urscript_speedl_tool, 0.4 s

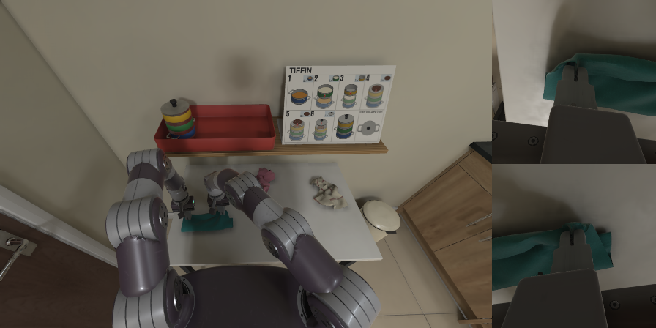R -117 834 434, 9 99 -10, 99 -8 9, 2. L -280 837 406, 3 99 -14, 100 -2 9, 2. Base. Head 0 48. Camera 884, 0 74 67, 100 0 0

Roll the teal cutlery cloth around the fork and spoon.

speedl(in_tool([0.008, 0.000, 0.001, 0.01, 0.01, -0.01]), a=5) # right
rq_move(255) # right
speedl(in_tool([0.011, -0.001, -0.001, -0.01, -0.01, -0.02]), a=5) # left
rq_move(255) # left
set_base([0.000, 0.000, 0.000])
set_head([0.00, 0.00])
